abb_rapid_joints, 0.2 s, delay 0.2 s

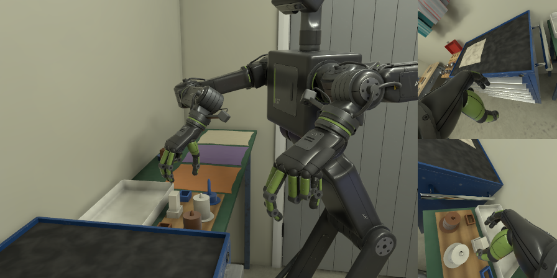R joints 76 10 -84 105 42 -87 75, 444 85 145, 0 0 -100, 96 30 -1, 62, tips 15 8 124, 24 85 126, 6 85 126, -10 41 66, -21 39 60. L joints 66 116 -66 116 91 -50 15, 332 528 237, 1 0 -100, -99 -17 -1, 64, tips 15 -7 125, 24 -86 125, 6 -86 125, -10 -40 66, -22 -39 60. Torso joints 478. Base. Camera 620 1065 532, -24 -93 -28, -97 26 -2
T_ROB_R: MoveAbsJ [76.4,10.0,-84.5,105.0,42.1,-87.1,75.5], vmax, fine, tool0;
T_ROB_R: g_MoveTo 62.1;
T_ROB_R: Set_thumb [15.0,8.2,124.4];
T_ROB_R: Set_index [24.0,85.2,125.5];
T_ROB_R: Set_middle [5.8,85.5,125.6];
T_ROB_R: Set_ring [-9.7,40.7,65.5];
T_ROB_R: Set_little [-20.9,38.9,59.8];
T_ROB_L: MoveAbsJ [65.6,116.4,-66.0,116.1,91.3,-50.4,14.7], vmax, fine, tool0;
T_ROB_L: g_MoveTo 64.2;
T_ROB_L: Set_thumb [14.8,-6.8,124.6];
T_ROB_L: Set_index [23.8,-86.1,125.4];
T_ROB_L: Set_middle [6.0,-85.9,125.0];
T_ROB_L: Set_ring [-10.2,-40.0,65.8];
T_ROB_L: Set_little [-21.5,-38.7,59.7];
Set_torso [478.0];
Set_base [0.0,0.0,0.0];

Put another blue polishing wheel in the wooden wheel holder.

T_ROB_R: MoveAbsJ [74.6,24.5,-82.2,116.1,41.1,-93.2,82.1], vmax, fine, tool0;
T_ROB_R: g_MoveTo 62.4;
T_ROB_R: Set_thumb [15.0,7.8,124.4];
T_ROB_R: Set_index [24.0,85.9,125.5];
T_ROB_R: Set_middle [5.7,86.1,125.5];
T_ROB_R: Set_little [-20.7,38.8,59.9];
T_ROB_L: MoveAbsJ [65.6,116.4,-66.2,115.9,91.3,-50.3,14.5], vmax, fine, tool0;
T_ROB_L: Set_thumb [14.8,-6.9,124.6];
T_ROB_L: Set_index [23.8,-86.2,125.4];
T_ROB_L: Set_middle [5.9,-86.0,125.0];
T_ROB_L: Set_ring [-10.3,-40.0,65.5];
T_ROB_L: Set_little [-21.2,-38.8,59.7];
Set_base [-0.1,-0.1,0.0];
